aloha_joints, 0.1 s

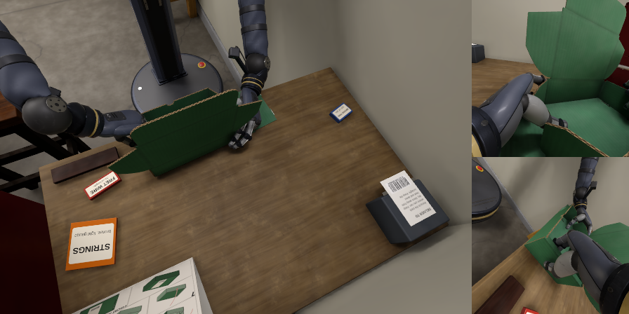R joints 60 36 -85 47 126 -60 -116, 595 -260 39, 23 5 -97, -20 98 0, 5, tips 14 36 124, 24 57 125, 6 54 125, -10 43 56, -22 42 51. L joints 47 -5 -68 8 9 36 89, 669 -45 28, 19 -83 -52, -94 1 -35, 87, tips 22 4 124, 24 -98 126, 6 -98 125, -10 -40 66, -21 -39 60. Torso joints 804. Base. Camera 957 -207 631, -32 23 -92, 48 87 5
[0.812, -0.090, -1.193, 0.146, 0.155, 0.622, 1.554, 0.91, 0.022, 0.004, 0.124, 0.024, -0.098, 0.126, 0.006, -0.098, 0.125, -0.010, -0.040, 0.066, -0.021, -0.039, 0.060, 1.053, 0.636, -1.491, 0.817, 2.192, -1.045, -2.030, 0.05, 0.014, 0.036, 0.124, 0.024, 0.057, 0.125, 0.006, 0.054, 0.125, -0.010, 0.043, 0.056, -0.022, 0.042, 0.051, 0.804, 0.000, 0.000, 0.000]

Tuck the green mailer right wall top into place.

[0.808, -0.090, -1.197, 0.144, 0.151, 0.615, 1.554, 0.93, -0.001, 0.006, 0.121, 0.023, -0.098, 0.126, 0.006, -0.098, 0.125, -0.010, -0.041, 0.066, -0.021, -0.039, 0.060, 1.051, 0.623, -1.488, 0.787, 2.196, -1.060, -2.044, 0.00, 0.013, 0.045, 0.121, 0.023, 0.052, 0.123, 0.006, 0.052, 0.124, -0.010, 0.043, 0.057, -0.022, 0.042, 0.052, 0.803, 0.000, 0.000, 0.000]
